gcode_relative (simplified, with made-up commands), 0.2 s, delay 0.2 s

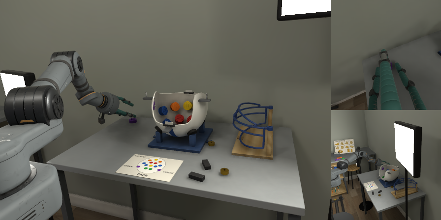R 881 188 66, 85 -16 -50, 9 -90 43, 61. Base. Camera -196 -488 437, 88 38 -29, 38 -92 -7

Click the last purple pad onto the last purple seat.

G91 G1 X7.6 Y-1.4 Z-13.0
